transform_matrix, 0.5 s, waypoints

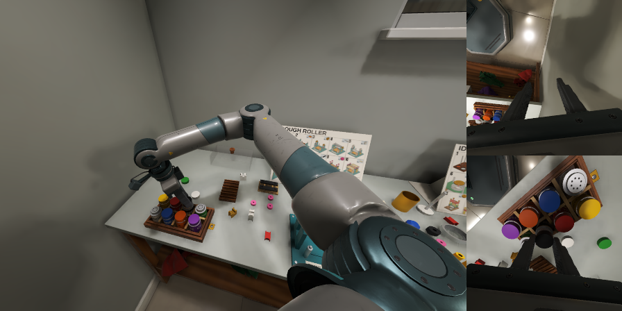R 556 -132 102, -2 -26 -97, 100 -9 0, 40. L 435 407 269, 23 -13 -96, 50 87 0, 58. Base. Head -36 36. Camera 126 -49 609, 65 -48 -59, -59 -81 0
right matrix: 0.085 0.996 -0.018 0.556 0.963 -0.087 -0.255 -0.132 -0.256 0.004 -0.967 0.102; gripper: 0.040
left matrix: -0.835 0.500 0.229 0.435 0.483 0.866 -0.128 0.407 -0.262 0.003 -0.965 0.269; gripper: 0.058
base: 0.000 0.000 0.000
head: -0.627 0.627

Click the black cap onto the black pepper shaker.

right matrix: 0.085 0.996 -0.018 0.555 0.963 -0.087 -0.255 -0.133 -0.256 0.005 -0.967 0.091; gripper: 0.030
left matrix: -0.834 0.500 0.233 0.435 0.483 0.866 -0.128 0.407 -0.266 0.005 -0.964 0.269
head: -0.624 0.627
